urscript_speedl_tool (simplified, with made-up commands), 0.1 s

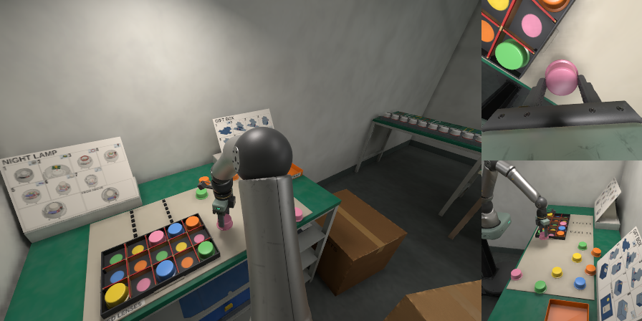R -67 607 556, 0 100 0, 24 0 97, 57. Base. Camera 708, 0 52 86, 100 0 0

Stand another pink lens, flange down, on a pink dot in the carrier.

speedl(in_tool([0.148, -0.193, -0.004, 0.00, 0.00, 0.00]), a=5)
rq_move(135)
set_base([0.000, 0.000, 0.00])
